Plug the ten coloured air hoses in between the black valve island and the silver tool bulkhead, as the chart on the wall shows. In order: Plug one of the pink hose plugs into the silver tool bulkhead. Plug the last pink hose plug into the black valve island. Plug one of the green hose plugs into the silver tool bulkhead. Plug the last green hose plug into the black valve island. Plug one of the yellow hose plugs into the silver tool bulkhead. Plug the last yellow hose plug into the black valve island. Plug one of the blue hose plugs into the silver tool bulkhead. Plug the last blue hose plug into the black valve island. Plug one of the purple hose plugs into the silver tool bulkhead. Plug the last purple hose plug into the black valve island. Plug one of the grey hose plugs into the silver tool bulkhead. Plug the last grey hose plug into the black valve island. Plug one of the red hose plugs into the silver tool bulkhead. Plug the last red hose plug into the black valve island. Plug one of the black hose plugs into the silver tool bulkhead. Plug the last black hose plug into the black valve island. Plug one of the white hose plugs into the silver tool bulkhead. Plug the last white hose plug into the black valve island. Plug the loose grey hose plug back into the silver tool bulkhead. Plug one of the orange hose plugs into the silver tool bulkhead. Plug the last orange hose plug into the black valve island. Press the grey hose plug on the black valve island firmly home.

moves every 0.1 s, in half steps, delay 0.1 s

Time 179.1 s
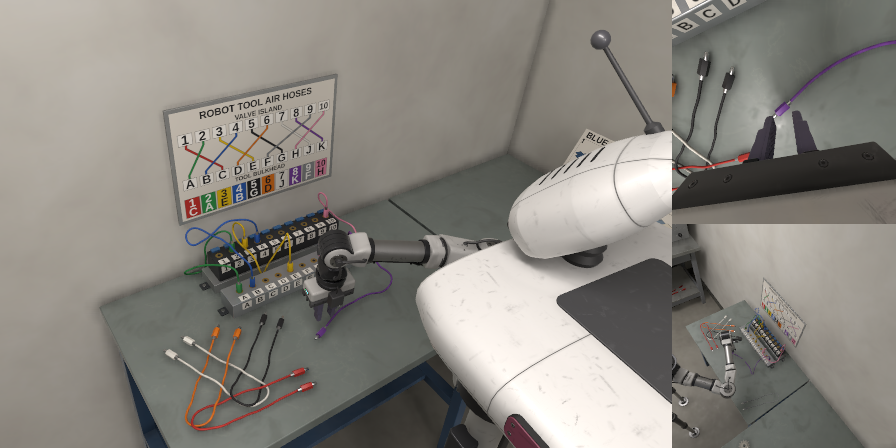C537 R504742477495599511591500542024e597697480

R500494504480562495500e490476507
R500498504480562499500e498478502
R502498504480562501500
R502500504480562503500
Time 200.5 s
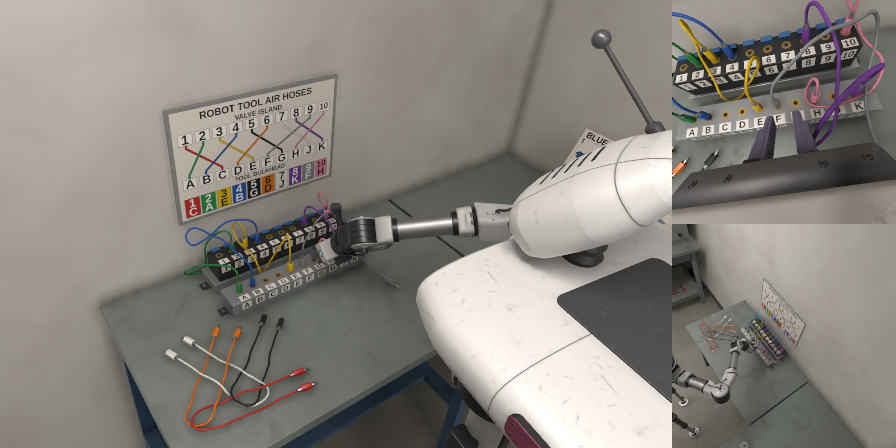C537 R501729520460576551578499563024e612664474

R607510510454476459500e507480490
R611528516453476455500e492502504
R613538516455476452500
R609544514459476450500
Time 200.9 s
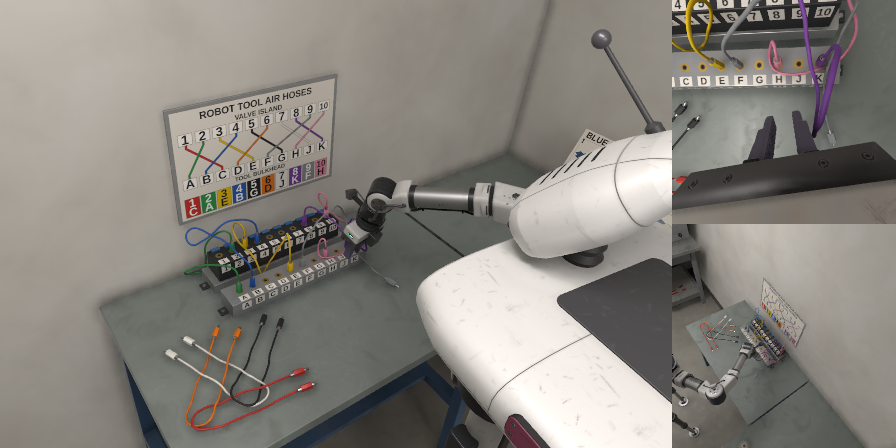C537 R523730522480596519566499575024e614657470

R603542514463476452500
R583536513472482462500
R559526509480488471500
R532514504489494483500
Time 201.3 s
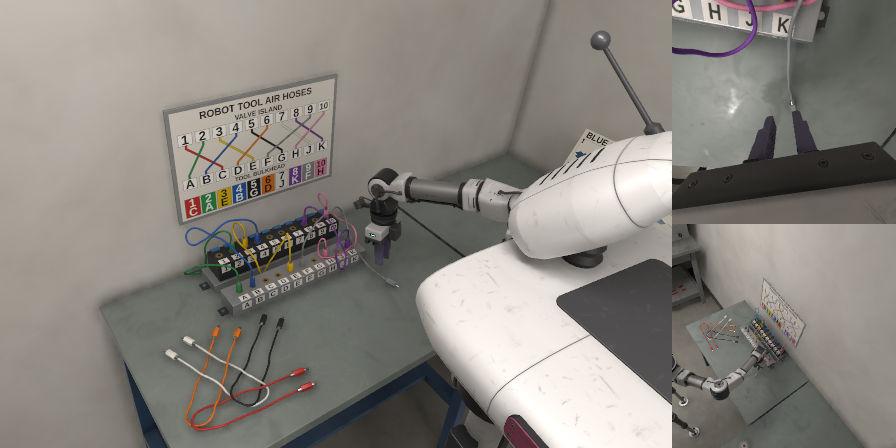C537 R543738525510599493553500585024e607659474

hold
hold
hold
R504528498498502496500
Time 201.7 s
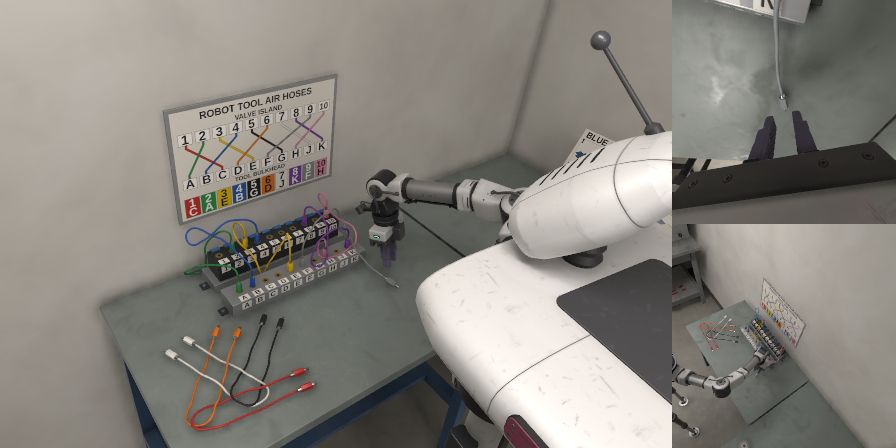C537 R547740526518598489551500586024e604660476

R508554496496506492500
R510568493493508490500
R508562496493506490500
R506548498496504492500
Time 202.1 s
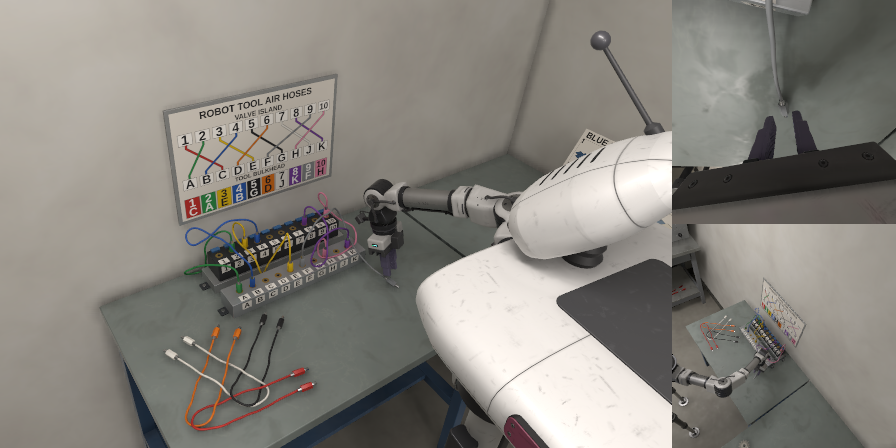C537 R549749525522596486554500584024e602665478

R500530498498502494500
R500514500
hold
hold
